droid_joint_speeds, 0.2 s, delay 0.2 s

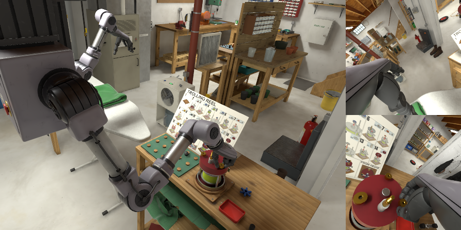R joints 12 23 108 6 -86 28, 519 -420 160, 0 0 -100, 91 -42 0, 19, tips 15 31 124, 22 64 124, 5 65 125, -11 40 63, -27 38 57. L joints 53 27 97 28 -112 3, 593 425 416, 0 0 -100, -100 0 0, 96, tips 15 12 123, 26 -105 124, 5 -106 125, -16 -106 122, -40 -102 103. Torso joints 804. Base. Camera -148 -771 805, 61 60 -51, 73 -68 7

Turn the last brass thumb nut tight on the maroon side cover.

[0.27, 0.55, -0.50, 1.95, 0.04, -2.25, 0.81, 0.000, 0.000, 0.000, 0.001, -0.007, -0.001, 0.000, 0.000, 0.000, 0.000, 0.000, 0.000, 0.000, 0.000, 0.000, 0.00, 0.00, 0.01, 0.00, 0.00, 0.00, 0.00, 0.000, 0.000, 0.000, 0.000, 0.000, 0.000, 0.000, 0.000, 0.000, 0.000, 0.000, 0.000, 0.000, 0.000, 0.000, 0.000, 0.000, 0.000, 0.00]
